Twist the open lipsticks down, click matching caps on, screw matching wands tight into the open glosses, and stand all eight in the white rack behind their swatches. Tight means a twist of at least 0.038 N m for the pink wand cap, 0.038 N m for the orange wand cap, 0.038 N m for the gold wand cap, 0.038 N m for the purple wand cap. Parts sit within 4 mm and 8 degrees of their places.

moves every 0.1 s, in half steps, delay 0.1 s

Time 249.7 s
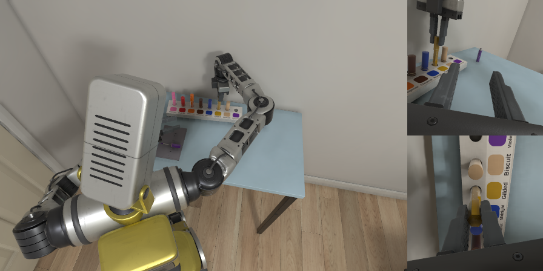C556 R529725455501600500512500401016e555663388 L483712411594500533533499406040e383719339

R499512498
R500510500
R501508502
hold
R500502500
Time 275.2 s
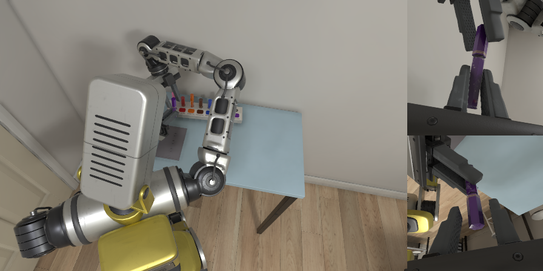C556 R481681409534590472563501578036e526629391 L482690410571434525533499405015e407728334

R499500503511412526500
R501500502506410525500e549508488
R499498503501410523500
R498498501497408522500
R498500501494408519500
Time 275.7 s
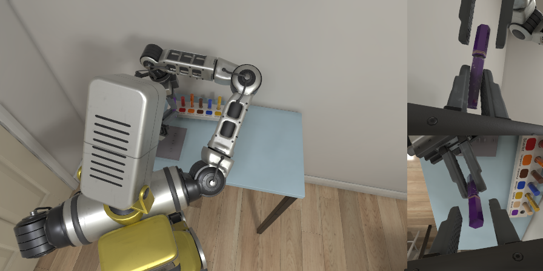C556 R481681410522598503484500599036e537631388 L482690410571434525533499405015e407728334

R498500501493408517500e540526493
R498500501492408513500
R500500500489406512500
R500500500488406508500e518522498
R500498500489406506500 Le493498504
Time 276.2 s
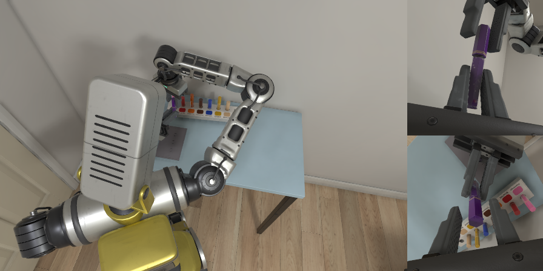C556 R481681410503600506415499552036e547638387 L482690410571434525533499405015e407728334

R497498499492406503500
R499500498494410500500
R500500500496432499500
R500500500498458501475
R500500500500480500500
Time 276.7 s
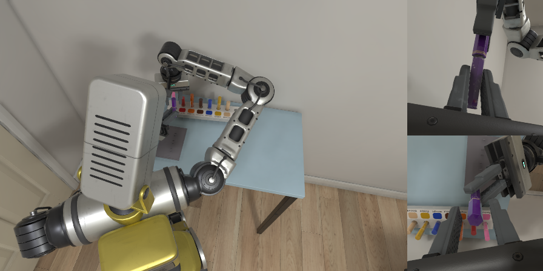C556 R480680410499600500402499481036e548642388 L482690410571434525533499405015e406727334

hold
R500500500
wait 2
R500500500500546500500e501490496
R500500500498590501500
R500500500497608499500
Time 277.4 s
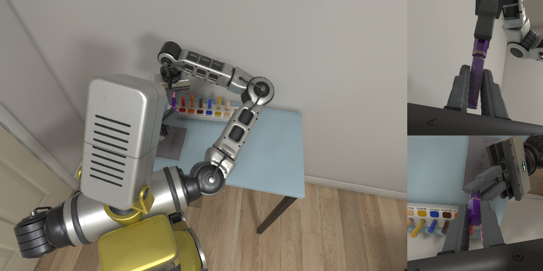C556 R480680410499600500401499488015e548642388 L482690410571434525533499405015e406727334

R500500500497608499500e500486494
R500500500500610500500
R499500498500610500500
R500500500498610501500e501486491
R500500500498610501500
